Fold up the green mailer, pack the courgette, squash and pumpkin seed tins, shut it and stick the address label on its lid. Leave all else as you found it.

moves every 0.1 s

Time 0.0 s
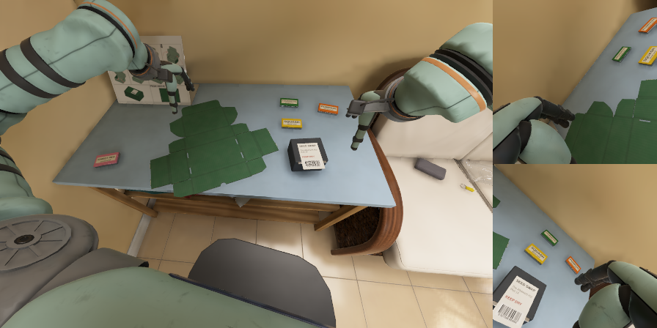C558 R557570316500600500526500597081t513490603i518589604m503590605e618528259 L453570348500600500475500403081t513510603i518411604m503411605e382543292 E515550

R500499499 L500498499
B502500504
B505500514
B510500527
R500499500 L500500500 B516499541
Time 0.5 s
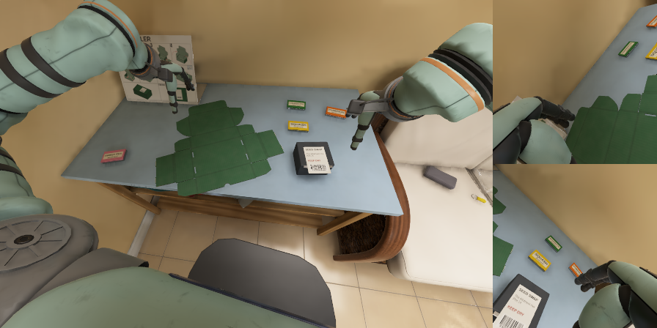C558 R557570316500600500526500597081t513490603i518589604m503590605e618528257 L453570349500600500475500403081t513510603i518411604m503411605e383543294 E515550

B521499552
B524500561
B526500568
B528500572
B528500573
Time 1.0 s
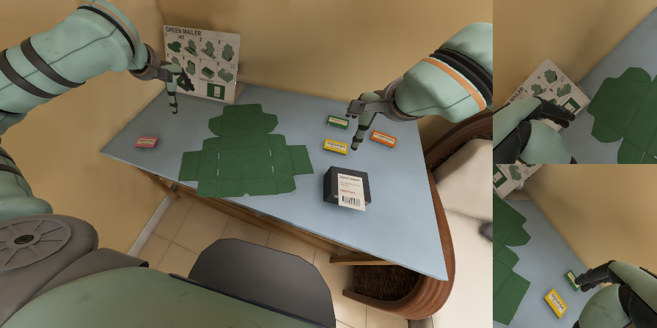C558 R556570315500600500526500597081t513490603i518589604m503590605e618528254 L453570348500600500475500403081t513510603i518411604m503411605e383543294 E515550

B527501571
B526500566
B523500559
B519500550
B515500539
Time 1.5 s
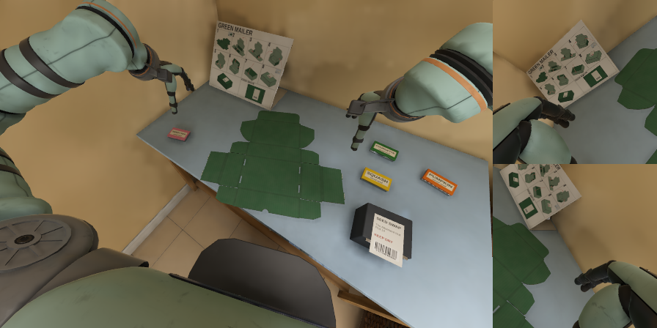C558 R556570315500600500526500597081t513490603i518589604m503590605e618528255 L453570347500600500475500403081t513510603i518411604m503411605e382542292 E515550

B510499526
B505500511
hold
hold
hold
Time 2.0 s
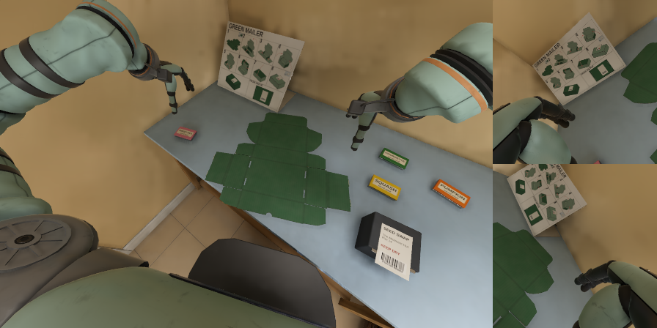C558 R556570315500600500526500597081t513490603i518589604m503590605e618528259 L453570348500600500475500403081t513510603i518411604m503411605e382542292 E515550

hold
hold
R500495499e498488497 L500495499e499489498
R500489498e496474494 L500488498e499475495
R500486497e496473493 L500486497e500474495
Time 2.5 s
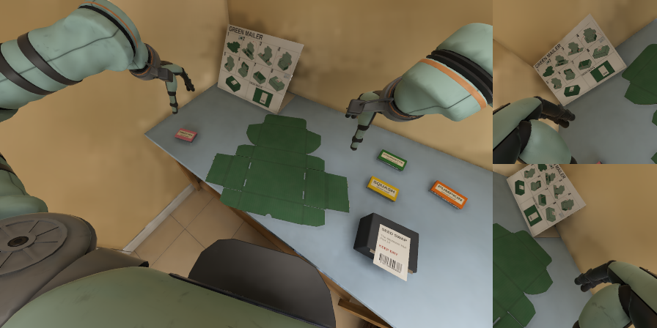C557 R557570317500600500526500597081t513490603i518589604m503590605e617525258 L453570349500600500475500403081t513510603i518411604m503411605e382540292 E515550

R500491497e495479496 L500492497e501484499
R501499499 L500499499e501497501
Le501500501
hold
hold
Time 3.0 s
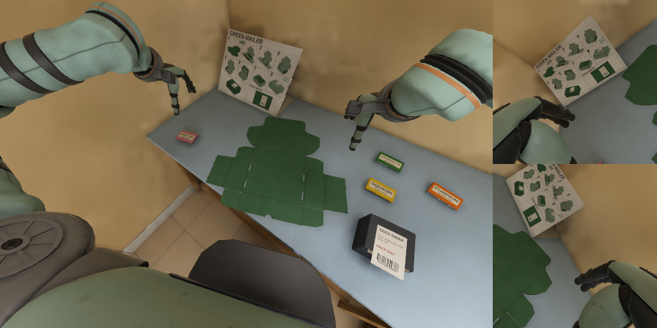C557 R557571317500600500526500597081t513490603i518589604m503590605e617521258 L453571350500600500475500403081t513510603i518411604m503411605e382537292 E515550

hold
E491505
E470516
E448527
E442530
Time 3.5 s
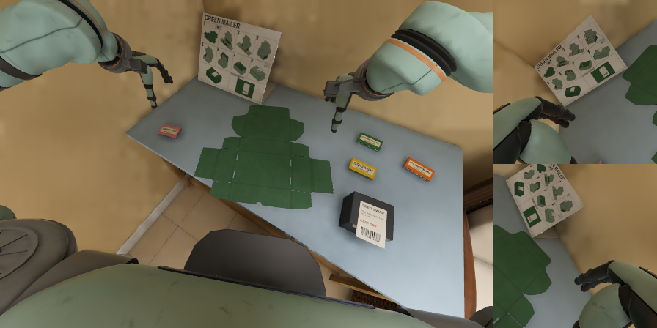C562 R545570326500600500512500599081t513490603i518589604m503590605e612520275 L437569344500600500489500401081t513510603i518411604m503411605e375535276 E507554

E457522
hold
hold
hold
R500499499
hold
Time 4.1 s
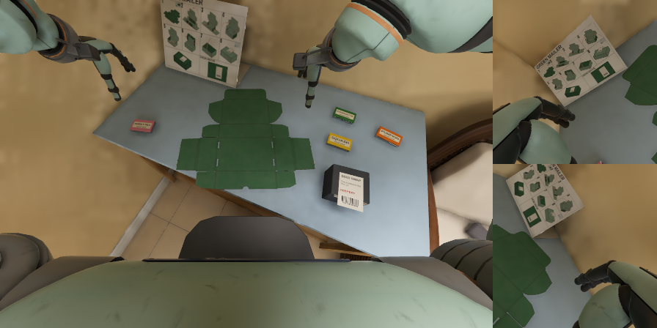C565 R534569331500600500501500600081t513490603i518589604m503590605e606519289 L425568337500600500500500400081t513510603i518411604m503411605e370534263 E500557

hold
hold
R500499498499500501500
R498502495497500503500
R495505491495500505500
R491508487492500508500e500504501
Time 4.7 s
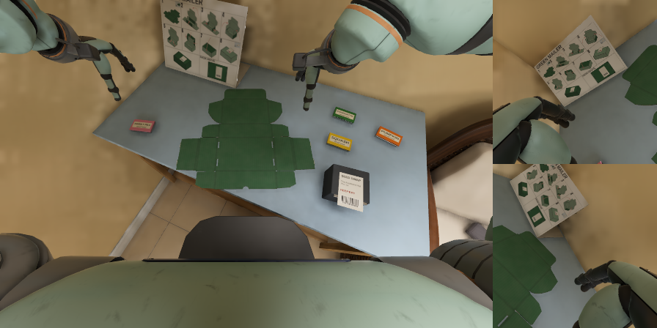C565 R532570329496600496501504600081t513490603i518589604m503590605e607520289 L425568337500600500500500400081t513510603i518411604m503411605e370534263 E500557

R487510483488501511500e502506501
R484510478484502514500e504511501
R481510474481503517500e505515501
R478507471478504521500e505516500
R475503467474506524500e506517499
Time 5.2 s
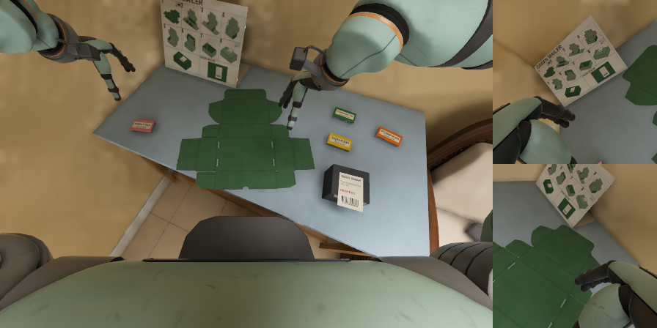C565 R521576316468588466499536593081t513490603i518589604m503590605e608526289 L425569337500600500500500400081t513510603i518411604m503411605e370535263 E500557

R473497465471508526500e506521499
R471488467467511528500e507520498
R471479471463514529500e506522498
R474471477460517530500e507525496
R478464487457521531500e509525493
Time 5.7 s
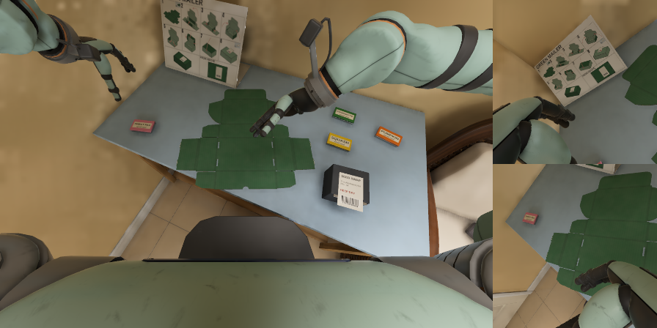C565 R504567299424526441486582555081t513490603i518589604m503590605e612537288 L425569337500600500500500400081t513510603i518411604m503411605e370535263 E500557

R484459499453524530500e511527491
R492458512450525530500e510528490
R500462525447527529500e508528489
R510470538445528526500e509528487
R519482546443528525500e509528485
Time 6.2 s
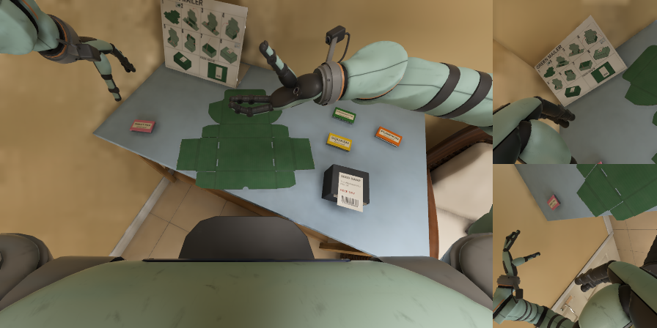C565 R499545308413452492452588491081t513490603i518589604m503590605e617550282 L425569337500600500500500400081t513510603i518411604m503411605e370535263 E500557

R527498550440529523500e509529483
R533514550440528521500e509526482
R537529545440527520500
R539544535440525517500
R539554522440523515500e507520480
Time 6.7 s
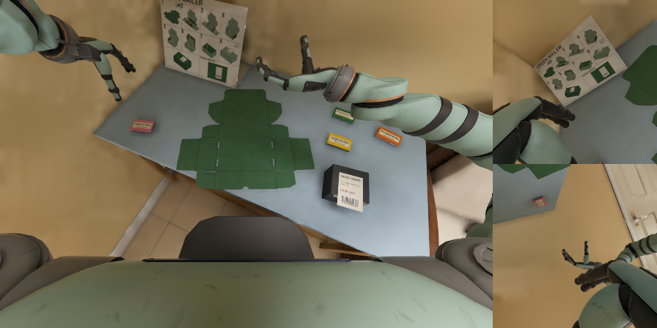C565 R519556339457481588410517460081t513490603i518589604m503590605e622562272 L425569337500600500500500400081t513510603i518411604m503411605e370535263 E500557

R536558509442522514500e506519480
R532560495445520512500e505516480
R528558484447517510500e505513481
R523553474450514509500e504511482 L500499499
R518545467454512507500e504509483
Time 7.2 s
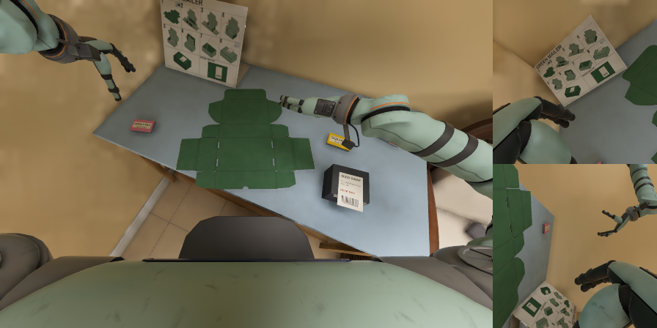C565 R536590335483567572404474502081t513490603i518589604m503590605e625570261 L425569337500600500500500400081t513510603i518411604m503411605e370535263 E500557

R514537463458510506500e503507485
R511530462462508506500e503506486
R508522463466506505500e502505488
R506515466471505504500e501504490
R505510470476503503500e501503492
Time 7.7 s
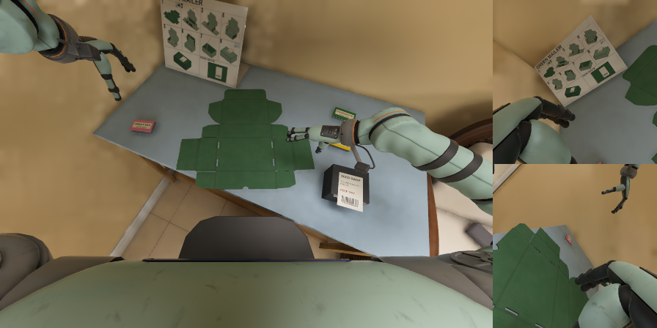C565 R542607314481597517409476534081t513490603i518589604m503590605e627573252 L425569337500600500500500400081t513510603i518411604m503411605e370535263 E500557

R503507475481502502500e501502494
R502503482486501502500e500502496
R501501488491501501500e500501498
R501500494495501500500e500501500
R501499497498500500500e499501501
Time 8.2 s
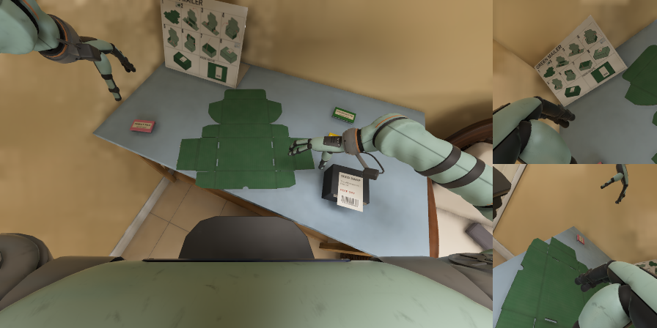C565 R543610305479598495410483541081t513490603i518589604m503590605e628573250 L425569337500600500500500400081t513510603i518411604m503411605e370535264 E500557

Re500500501
hold
hold
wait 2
R499498499
R499497499
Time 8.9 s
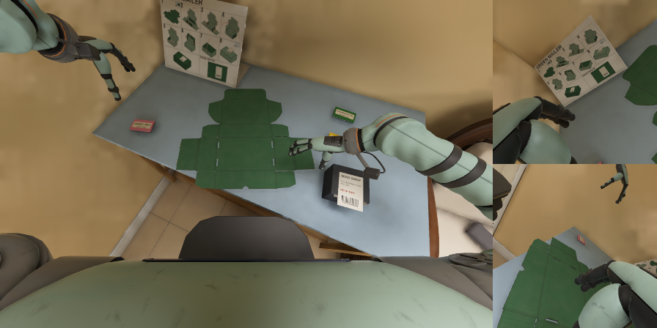C565 R543609304479598494410483541081t513490603i518589604m503590605e628573250 L425568337500600500500500400081t513510603i518411604m503411605e370535263 E500557

hold
hold
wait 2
Li499500500m500510501
Li497500500m500537490
Li496500500m501549470
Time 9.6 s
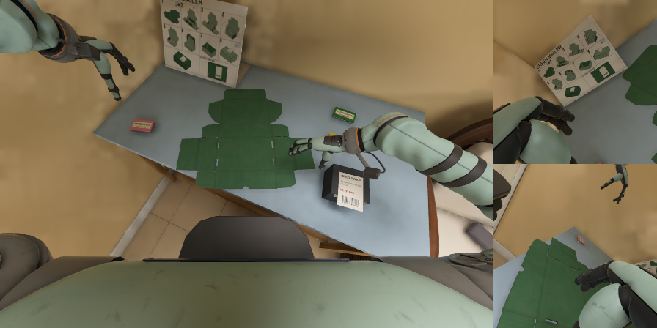C565 R543609304479598494410483541081t513490603i518589604m503590605e628573250 L425568337500600500500500400074t513510603i516411604m503436601e370535263 E500557

Li496500500m502537462
Lm501517471
hold
Lm500502494
Lm500500495
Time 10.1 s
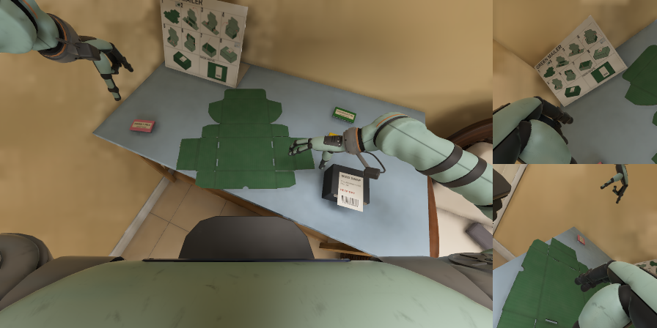C565 R543609304479598494410483541081t513490603i518589604m503590605e628573250 L425568337500600500500500400060t513511603i513412604m505464565e370535263 E500557

hold
Ri499500500m500490501
Ri497500500m500463490
Ri496500500m501451470
Ri496500500m502463462
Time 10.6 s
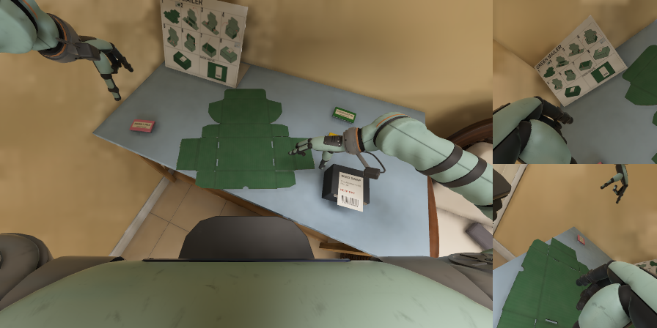C565 R543609304479598494410483541065t513490603i515589604m504546587e628573250 L425568337500600500500500400060t513511603i513412604m505463562e370535263 E500557

Rm501483471
hold
Rm500498494
Rm500499495
R500502499t500505501i500495501 L503505495500503499500t500495501i500505501
